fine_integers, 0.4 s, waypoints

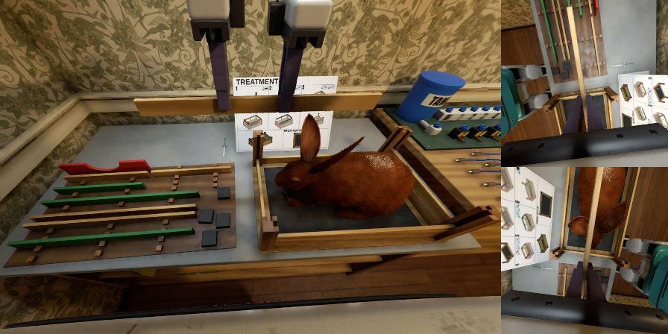R 479 -93 1152, 0 0 -100, -100 0 0, 9. L 479 33 1162, 0 1 -100, 100 0 0, 9. Base. Head -3 50. Camera 147 -4 1341, 64 -3 -76, -5 -100 0
47945,-9337,115167,-22171,22234,74,932,47930,3253,116188,-22188,-22190,-58,930,0,0,0,-532,8710

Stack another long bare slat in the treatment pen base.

47960,-9347,115189,-22161,22252,86,7,47930,3253,116188,-22188,-22190,-57,2430,-23,0,1,-515,8690
